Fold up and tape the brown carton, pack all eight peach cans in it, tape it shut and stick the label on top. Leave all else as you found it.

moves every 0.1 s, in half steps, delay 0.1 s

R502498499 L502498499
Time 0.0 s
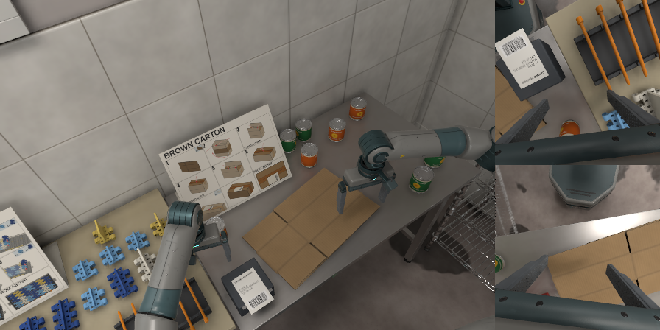C550 R568746405500600500403500475128e653692408 L447750362500600500403500476128e441696278

R502496499 L502494499
R502490499e496494501 L502490499e501492504
R501482498e498486501 L503480497e501484504
R503472497e498476501 L503472497e501472504
R503464497e498468501 L503462497e501464504
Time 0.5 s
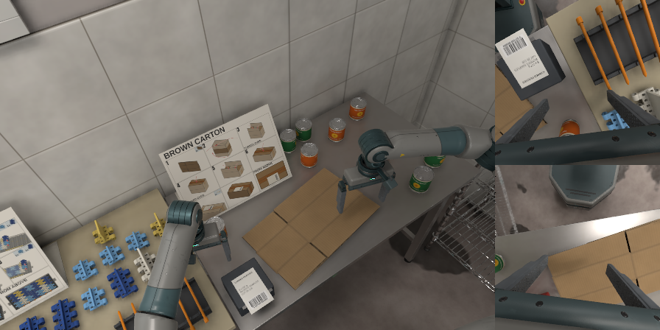C550 R568744405500600500403500475128e652689408 L447749362500600500403500476128e441694278

R504454499e498458501 L502452499e501456504
R502444499e496450499 L502444499e500448506
R502436499e496444499 L502436499e500444506
R501432498e496440499 L502430499e502440506
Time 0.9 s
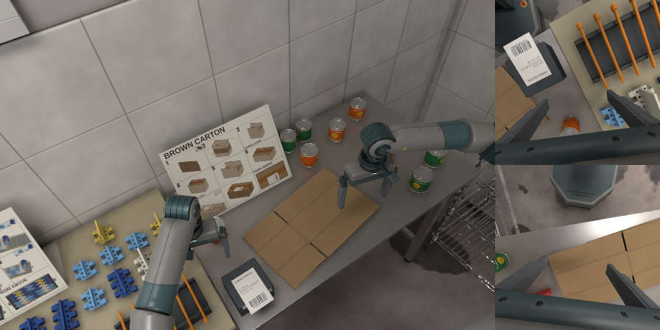C550 R568737405500600500403500475128e652682408 L447741362500600500403500476128e441686278

R501436498e496444499 L504434499e502442506
R503444497e496450499 L503442497e501446504
R504450499e498454501 L503450497e501452504
R502450499e498454501 L501450498e499452504
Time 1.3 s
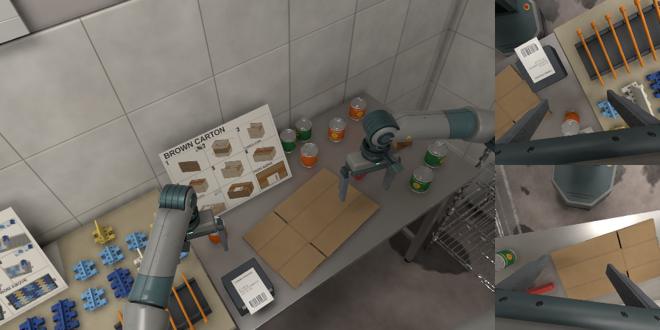C550 R568727405500600500403500475128e652673408 L447731362500600500403500476128e441677278

R502446499e496450501 L502446499e499448504
R501442498e496446501 L502442499e499442504
R503438497e496442499 L502436499e501438504
R503442497e498446499 L503442497e501444504
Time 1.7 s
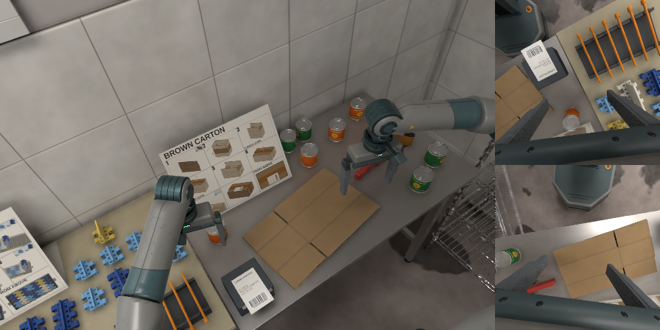C550 R568718405500600500403500475128e652664408 L447723362500600500403500476128e441668279

R504448499e498454501 L504448499e501450504
R502452499e496454501 L503450497e499452504
R502446499e496450501 L502446499e499446504
R501442498e496444501 L502440499e499442504
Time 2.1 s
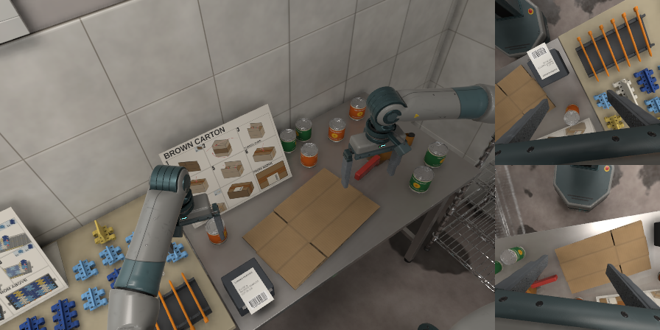C550 R568710405500600500403500475128e652655408 L447714362500600500403500476128e441660278

R503436497e496442499 L501436498e501438504
R503442497e496448499 L503442497e501444504
R504450499e496454501 L503448497e501450504
R502448499e496452501 L504446499e500450506
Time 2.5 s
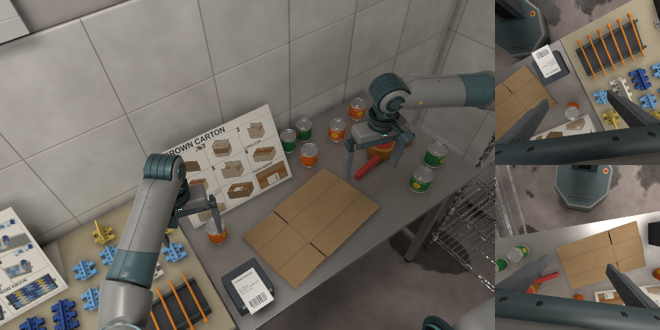C550 R568700405500600500403500475128e652646408 L447705362500600500403500476128e441651278

R502444499e496446501 L502442499e500444506
R501438498e496442499 L502438499e502440506
R503444497e496448499 L503444497e501444504
R503448497e496452499 L503448497e501450504
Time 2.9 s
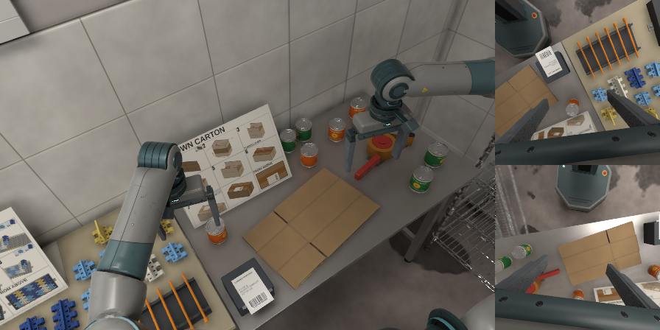C550 R568692405500600500403500475128e652637408 L447696362500600500403500476128e441642278

R503454497e496458501 L504452499e500454506
R502448499e496452501 L502446499e500450506
R504446499e496448501 L502444499e500444506
R504438499e496442501 L503436497e501438504
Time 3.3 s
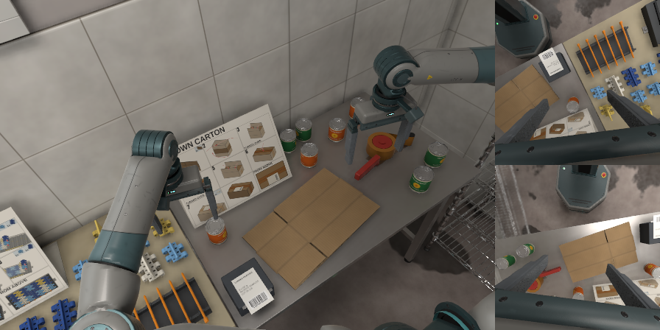C550 R568684405500600500403500475128e652629408 L447688362500600500403500476128e441634279

R503438497e498442501 L503436497e501438504
R503438497e496442499 L503438497e501440504
R503442497e496446499 L504442499e502444506
R502450499e496452499 L504450499e500450506
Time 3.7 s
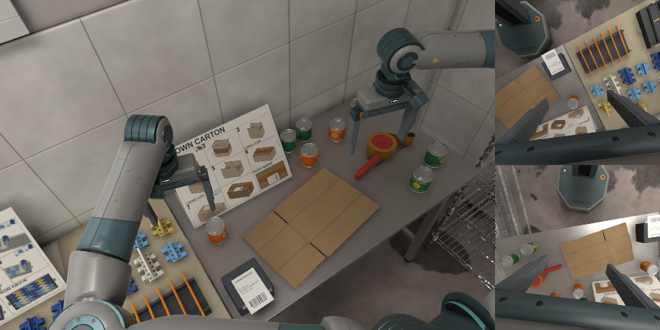C550 R568674405500600500403500475128e653619408 L447679362500600500403500476128e441624278

R502450499e496454501 L504448499e500450506
R502448499e496452501 L501448498e499446504
R503448497e496450501 L501448498e499442504
R503454497e496454501 L503454497e501446504
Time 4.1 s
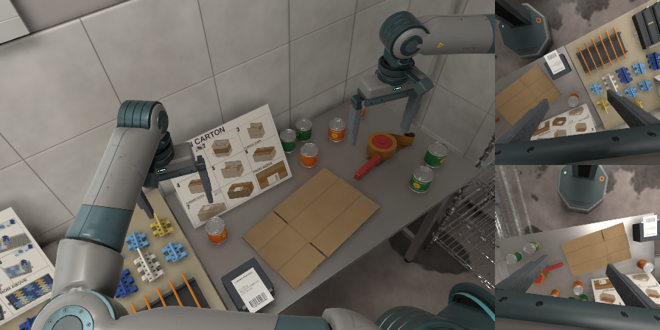C550 R568666405500600500403500475128e652611408 L447670362500600500403500476128e441616278

R503464497e498464501 L503462497e501458504
R503474497e496476501 L504472499e500472506
Le500484508
hold
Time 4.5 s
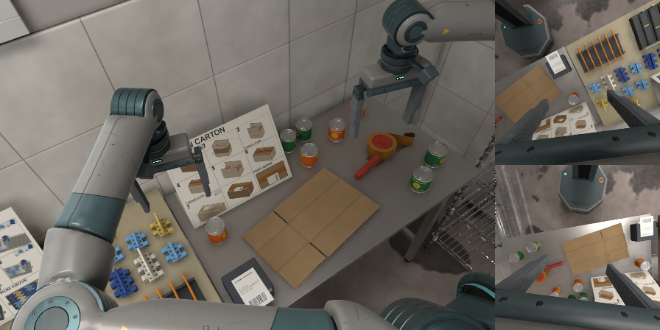C550 R568660405500600500403500475128e653606408 L447665362500600500403500476128e441610278

hold
L503494497
L503494497
hold
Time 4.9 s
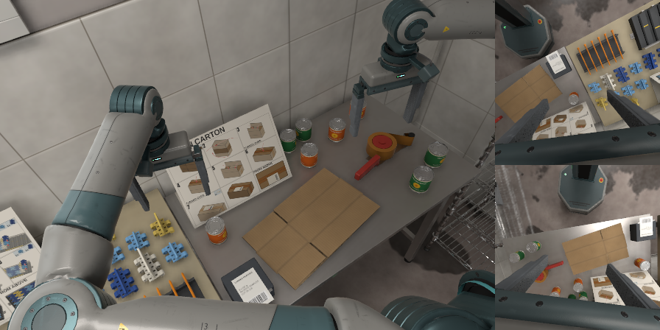C550 R568660405500600500403500475128e653606408 L447665362500600500403500476128e441610278

hold
B501500502
B508503509
B518507521
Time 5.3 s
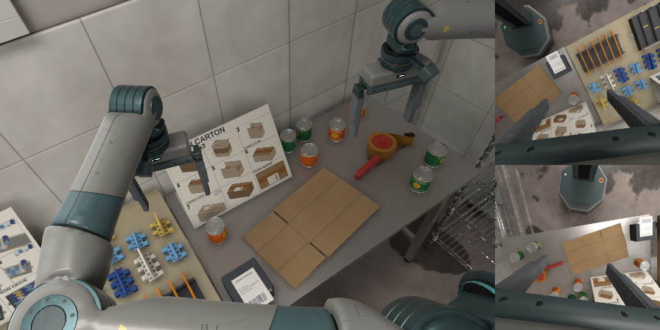C550 R567660405500600500403500475128e651606409 L446664361500600500403500475128e440610278

B530512534
B539515544
B545518552
B548520556
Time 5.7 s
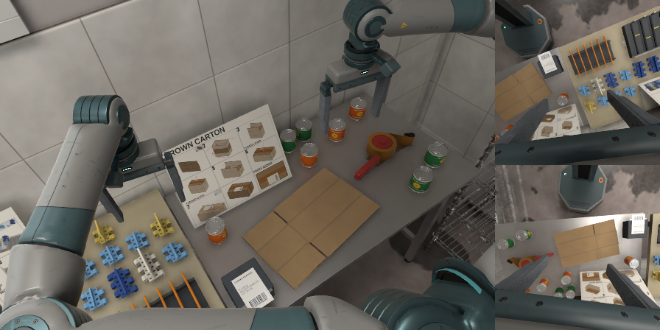C550 R542660413500600500407500463128e624606426 L427665355500600500407500464128e431610271

B547520556
B544518551
B537515544
R510494497 B528511534
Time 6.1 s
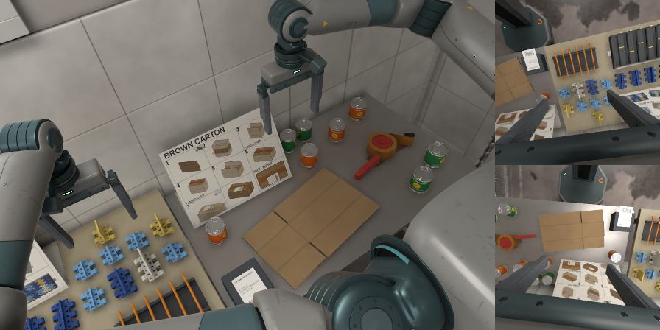C550 R512660416500600500413500451128e597606439 L406665344500600500413500452128e423610262

B517506521
hold
hold
hold
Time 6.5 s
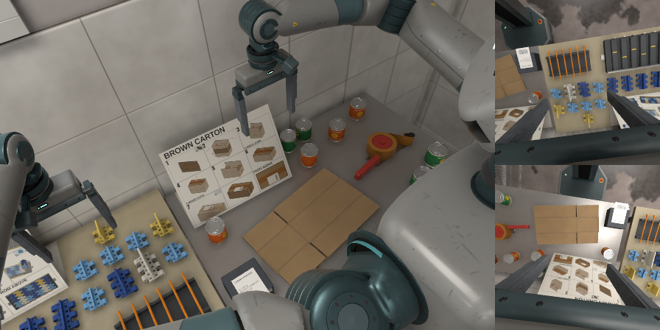C550 R502660416500600500415500447128e582606445 L400664339500600500415500447128e420610256

hold
hold
hold
hold
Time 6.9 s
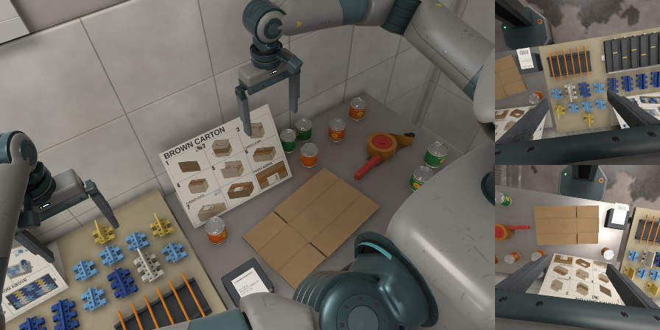C550 R502660416500600500415500447128e581606444 L400665339500600500415500447128e420610257

hold
hold
hold
hold
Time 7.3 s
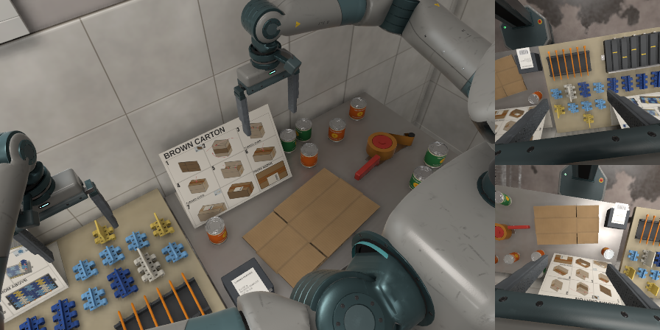C550 R502660416500600500415500447128e581606445 L400664339500600500415500447128e419610257

hold
hold
hold
R504500493496502501500
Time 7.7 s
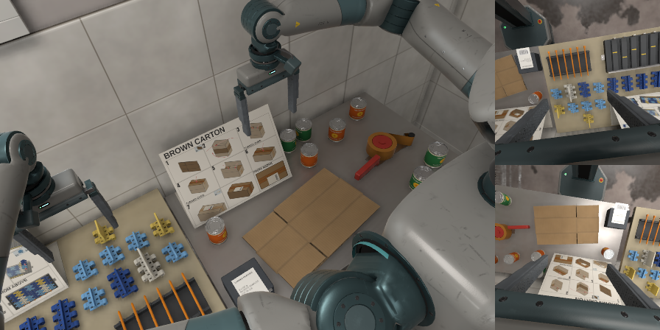C550 R502660416500600500415500447128e581606445 L400665339500600500415500447128e419610257

R504504484492502502500
R502508475486504504500e507508504
R499512465481506505500e507508504
R498512455472508505500e512510507
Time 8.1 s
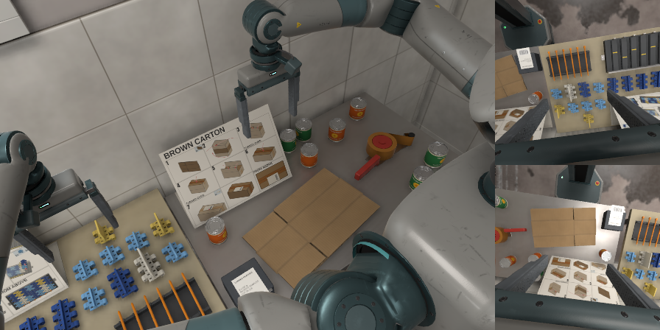C550 R502661413499600494414496449128e582607445 L400664339500600500415500447128e419610257

R498512445467510507500e517518510
R496512437461514508500e520520511
R494508429455518508500e520524511
R492500422448522508500e522530513
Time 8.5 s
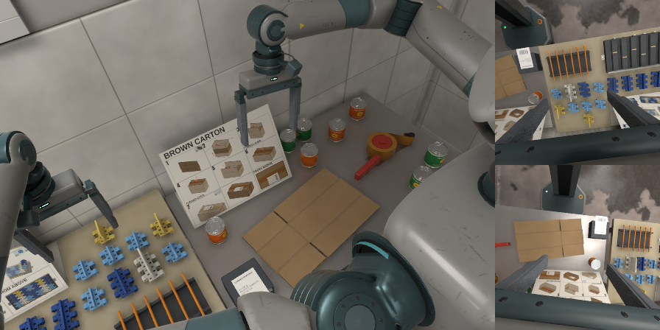C550 R500664404494596474411483457128e586609447 L400664339500600500415500447128e419610257

R488492416444526507500e526532514
R484482415438532508500e533534516
R478470419433538505500e535534515
R472458427429542504500e540540516
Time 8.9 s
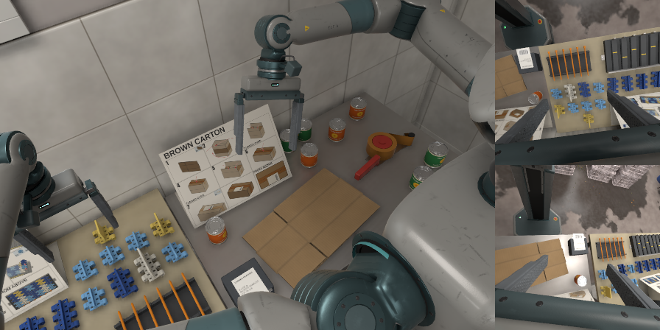C550 R497662390483583447407469481128e591614449 L400664339500600500415500447128e420610257

R465448437424548502500e539538514
R457438454419554499500e543544515
R448430477416560495500e545544515 Le500492506
R441426503414566490500e547548514
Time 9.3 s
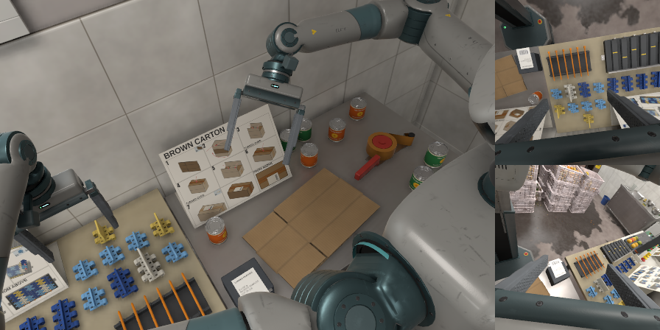C550 R490653381465554424407470521128e598619452 L400664339500600500415500447128e420609257

R438432531413570486500e551548511 Le499502504
R433440561410574480500e553548511
R434456594411578476500e558552509
R438478624410582472500e558552507
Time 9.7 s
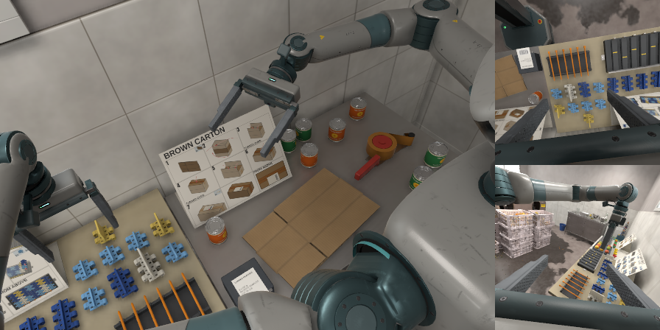C550 R480643389437522426424500565128e606626454 L400665339500600500415500447128e420610257

R447506651411586468500e557550505
R460540670411588462500e563550504
R479576686414588457500e563548502
R503610690415588452500
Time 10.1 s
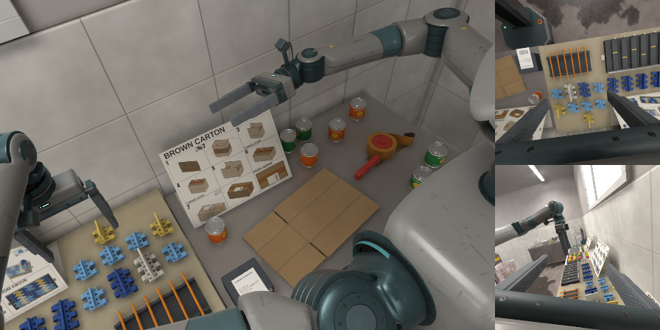C550 R471647415410507457466550580128e616633454 L400664339500600500415500447128e420610256

R529644687416586448500
R557672675419586443500e559538497
R586694659422584440500e559534495
R615710635427582437500e556534493
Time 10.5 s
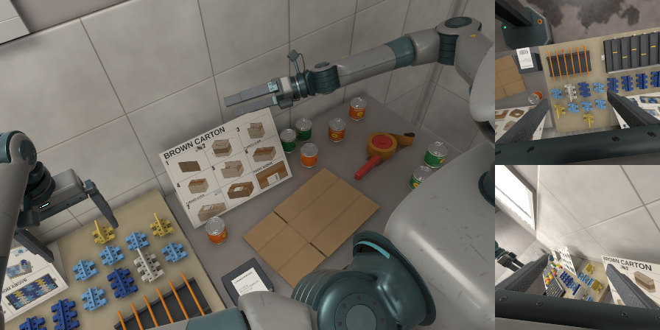C550 R478672444403525496520584551128e627639454 L400664339500600500415500447128e420610256

R640716608431578436500e554530492
R660710582436574436500e556526491
R675698557440570437500e551524491
R681680535446564438500e547524490
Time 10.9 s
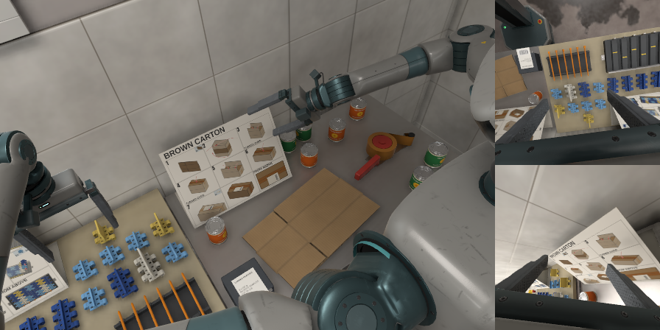C550 R501707460422560517561580501128e637644452 L400664339500600500415500447128e420610256

R684660515451560439500e541522489
R682640501455554441500e539518490
R679620488460550444500e537516490
R672602477466546449500e535512491
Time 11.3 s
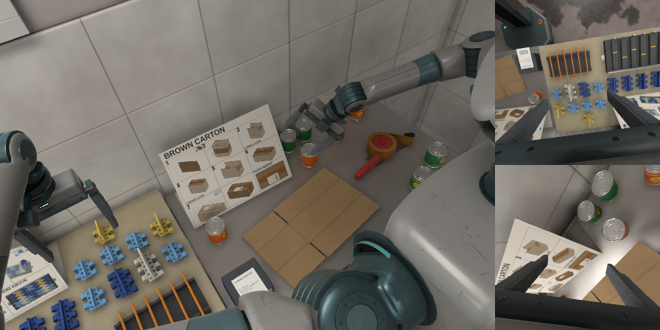C550 R531731462452586518576551460128e645648450 L400664339500600500415500447128e420610256

R661584468469540452500e530514490
R650568464472536456500e527512491
R635554462475530459500e525510491
R620542462478526462500e517508493
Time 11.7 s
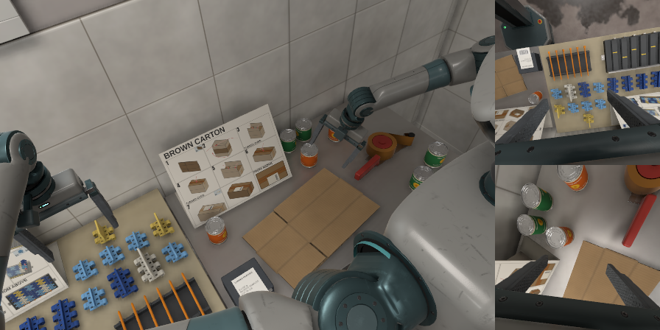C550 R556744456478597510574523437128e651650448 L400664339500600500415500447128e420610257

R602530465481522468500e513508494
R586520467485518473500e511506495
R569514471488514478500e507508496
R552508478492510484500
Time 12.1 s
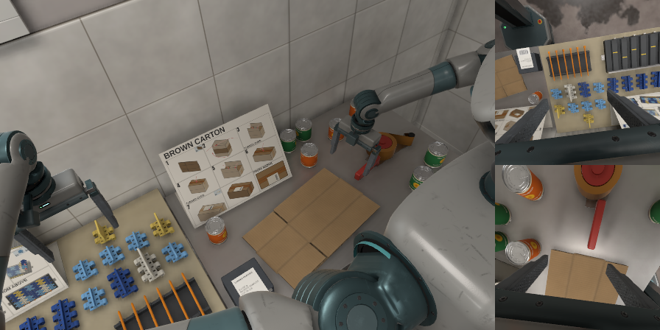C550 R571749451495600502569505428128e654651447 L400664339500600500415500447128e419610257

R534506487495506489500
R519502493
hold
hold
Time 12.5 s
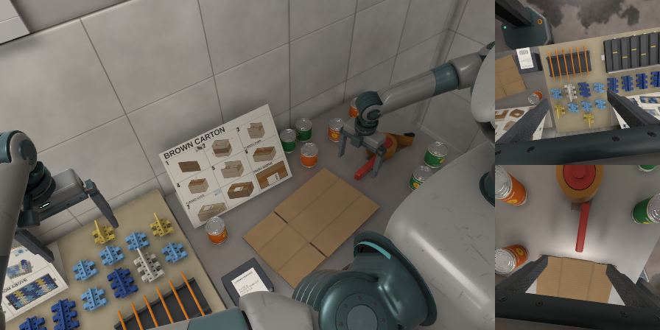C550 R575749449500600500567500426128e655651447 L400664339500600500415500447128e419610257

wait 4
R502496499
hold
hold
hold
R504500499500500500460 L543534513500518500460
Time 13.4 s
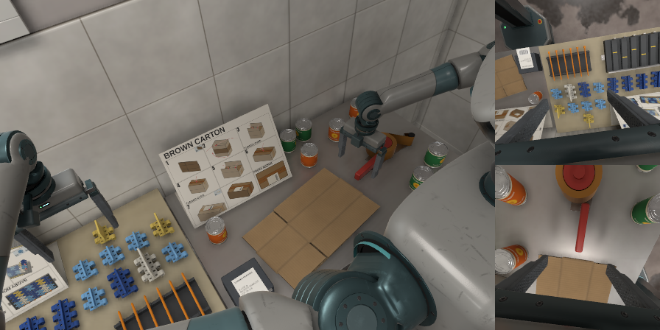C550 R575749449500600500567500426128e655651447 L400664339500600500415500447128e419610257

R504500499500500500460 L582572528500536500460
R504500499500500500460 L614606540500550500460
R502500499500500500460 L623614544500554500461
R502498499500500500468 L627616543502556499500e488516549
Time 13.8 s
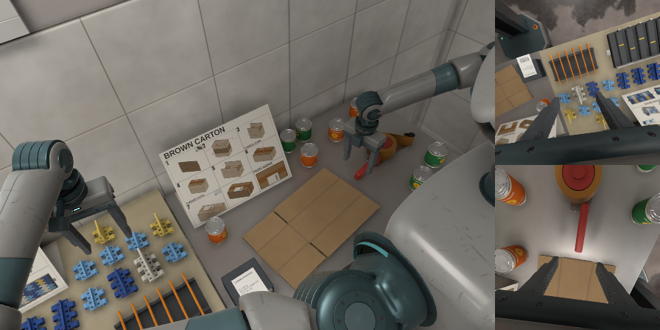C550 R575749449500600500567500426052e655651447 L414678344500600499405499467050e418613259

L627618543502556499500e486514557
L629618542501558498500e485514576
L630618544501556498500e485518591
L630618544501558498500e486522603
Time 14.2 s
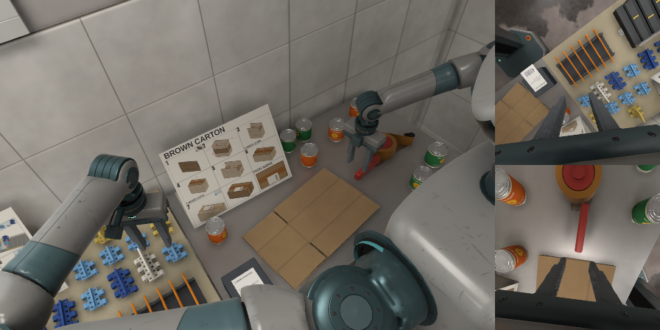C550 R575749449500600500567500426050e654651447 L434697351499600499400499499050e416615270

L628618545502556499500
L628618545502556499500
L628618545502556499500
L628618545501556498500
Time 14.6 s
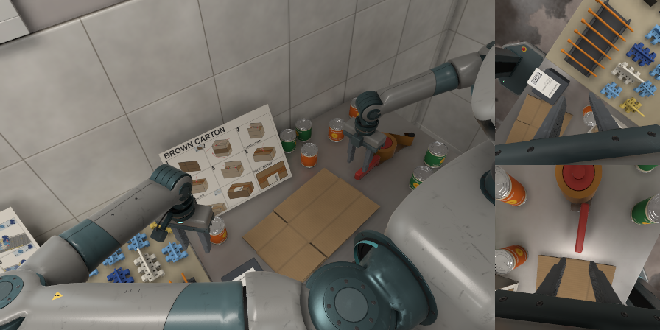C550 R575749449500600500567500426050e654651447 L454717359499600499405499530050e415621290

L627618543501558498500e521566650
L627618543501558498500e532572651
L625616543502556499500e541578648
L618608539502552499500e548580634
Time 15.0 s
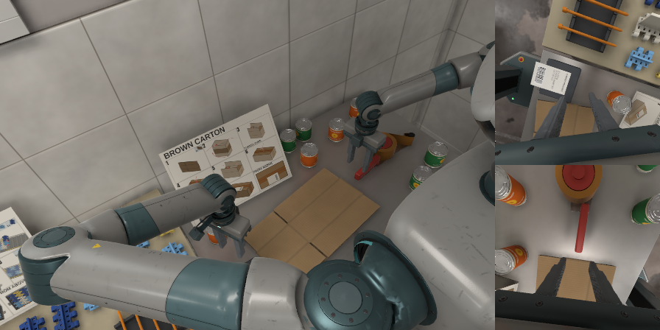C550 R575749449500600500567500426050e655651447 L474736366500600499419500559050e419632314

L604594534502546499500e549574613
L570564523502532499500e537548577
L538532511e521526540
L513510503
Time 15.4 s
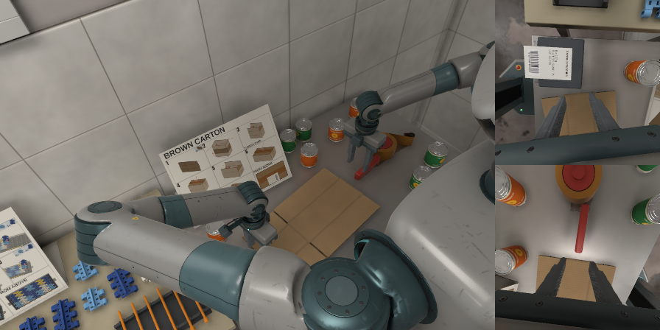C550 R575749449500600500567500426050e655651447 L488749371499600499433500574050e426641329

hold
hold
hold
hold
hold
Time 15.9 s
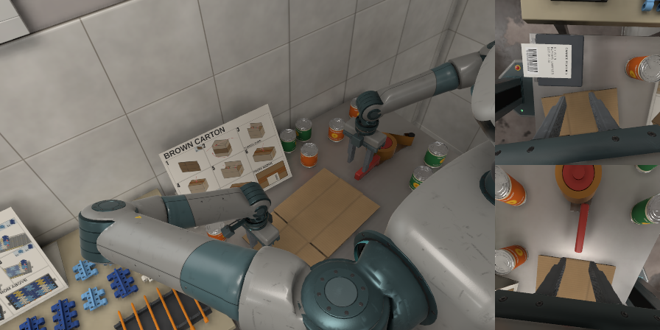C550 R575749449500600500567500426050e655651447 L488749371500600500433500574050e426642329

hold
L499498496
hold
hold
L501498498
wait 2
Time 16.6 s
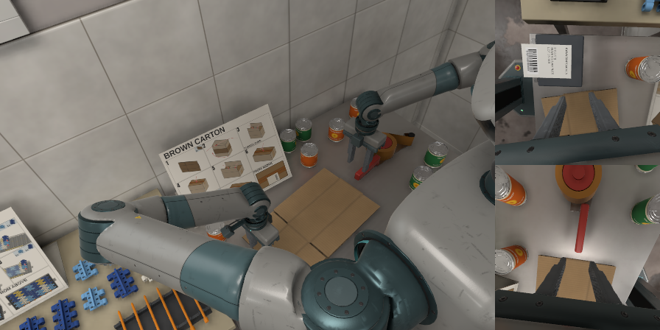C550 R575749449500600500567500426050e655651447 L488749371500600500433500574050e426642329

R501536496 L499536498
R500574492 L499574496
R499604490500502500500 L498604494
R497606490 L497606497500502500500
R498590492 L497590497
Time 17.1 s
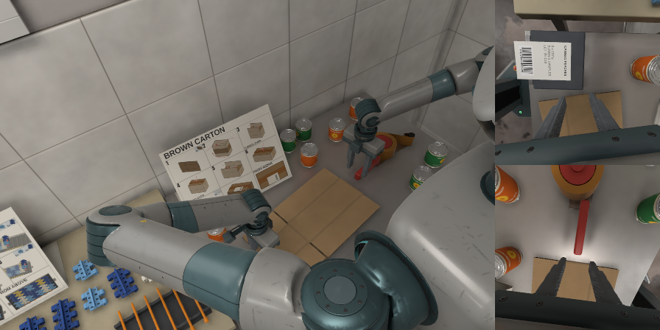C550 R575761448500600500567500425050e652658446 L488760370500600499433500574050e429651330

R500570492 L499570496e516542506
R500552494 L501552498502500499500e514530507
R500540494 L502540499
R494524491 L507526504
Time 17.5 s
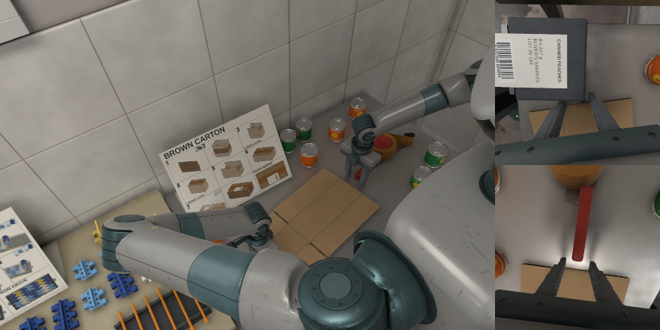C550 R575772447500600500566500425050e649664444 L488772370500600500434500575050e431657331

R486510487 L513514509
R483498484 L516502514
R483496482 L519498516
R483496482 L518498514
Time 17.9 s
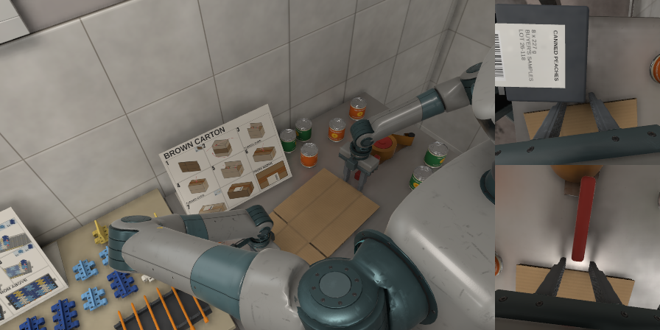C550 R574775447501600501566500425050e647665444 L489775371500600499434500575050e433659332

L518498514
hold
hold
R481486482
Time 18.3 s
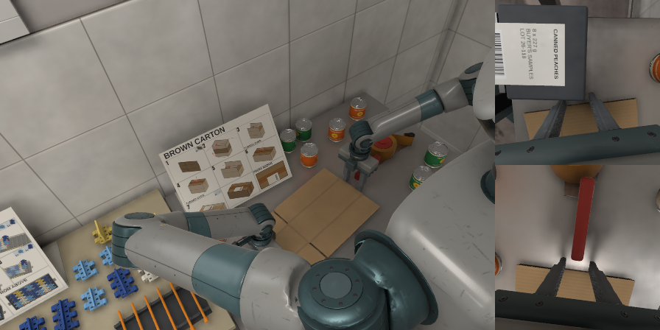C550 R574775446502600502566500425050e647666444 L489775371498600497434500575050e433659334

R480476480
R480460480 L516498512
R481444482
R483426484e507464513 L518498514
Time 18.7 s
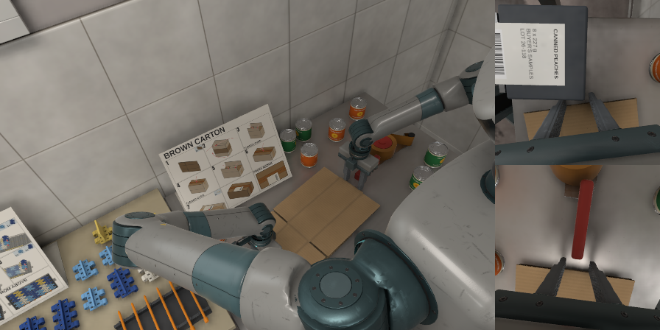C550 R574771446503600502566500425050e647663445 L489775371498600497434500575050e433659334

R486410485e514452515 L521498517
R486400485 L531498525
R485398483 L540498535
R480400480 L553494544
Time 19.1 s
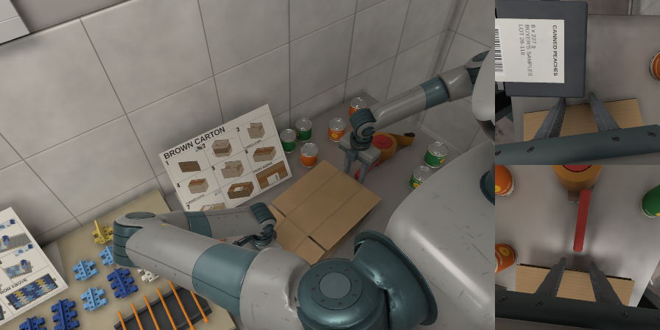C550 R573757445502600501566500425050e650655447 L491775373498600498434500575050e435660336

R475408476 L558488549
R474430474499500504500 L558462549506496498500
R477456475504500507500 L551438542509492504500e520478542
R480478480514500515500 L541418530518490512500
